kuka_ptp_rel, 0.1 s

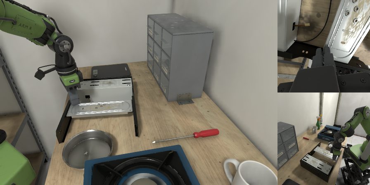R joints -70 40 37 98 32 44 10, 23 423 933, 0 0 -100, 92 -39 0, 8. Torso joints 193. Camera 563 84 1335, -48 69 -54, 83 56 -2

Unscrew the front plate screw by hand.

GRIP(22.8)
